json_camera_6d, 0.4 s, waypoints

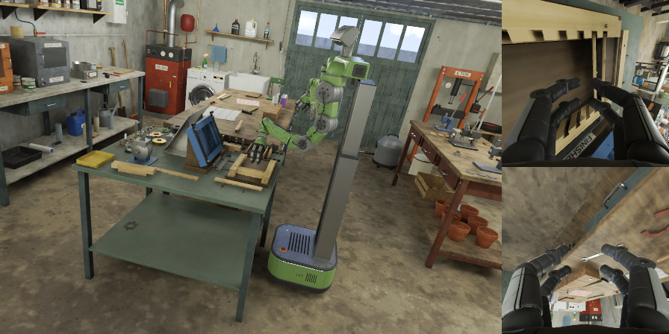R 395 -454 2673, -32 65 69, -88 7 -47, 48, tips 18 -32 147, 18 32 146, -18 32 146, -18 -32 146. L 25 -37 2036, -28 91 -31, -16 -36 -92, 13, tips 18 14 146, 18 -14 147, -18 -14 146, -18 14 147. Base. Camera 833, 14 -91 -39
{"right": {"position": [0.395, -0.454, 2.673], "rotation": [0.359, 0.757, -0.546, -0.877, 0.073, -0.475], "gripper": 0.048, "thumb": [0.018, -0.032, 0.147], "index": [0.018, 0.032, 0.146], "middle": [-0.018, 0.032, 0.146], "ring": [-0.018, -0.032, 0.146]}, "left": {"position": [0.025, -0.037, 2.036], "rotation": [0.945, 0.210, -0.250, -0.163, -0.362, -0.918], "gripper": 0.013, "thumb": [0.018, 0.014, 0.146], "index": [0.018, -0.014, 0.147], "middle": [-0.018, -0.014, 0.146], "ring": [-0.018, 0.014, 0.147]}, "base": [0.000, 0.000, 0.000]}

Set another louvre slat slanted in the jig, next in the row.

{"right": {"position": [0.395, -0.454, 2.673], "rotation": [0.364, 0.752, -0.549, -0.875, 0.074, -0.479], "gripper": 0.049, "thumb": [0.018, -0.032, 0.147], "index": [0.018, 0.032, 0.146], "middle": [-0.018, 0.032, 0.146], "ring": [-0.018, -0.032, 0.146]}, "left": {"position": [0.063, -0.076, 2.127], "rotation": [0.721, 0.223, -0.656, -0.595, -0.286, -0.751], "gripper": 0.013, "thumb": [0.018, 0.014, 0.146], "index": [0.018, -0.014, 0.147], "middle": [-0.018, -0.013, 0.146], "ring": [-0.018, 0.014, 0.147]}, "base": [0.000, 0.000, 0.000]}
